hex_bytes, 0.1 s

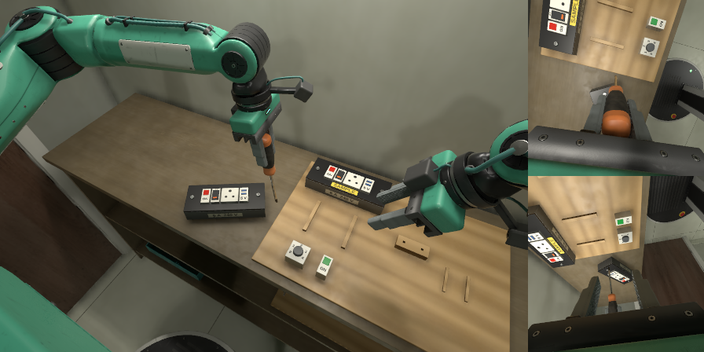R 176 391 258, -49 83 27, -49 -1 -87, 46. L -14 408 412, 13 99 -8, -43 -1 -90, 29. Base. Camera 635, -3 76 65, 100 4 0

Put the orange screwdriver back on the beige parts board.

80080080080080080094487984C8147DB875678D40800800800
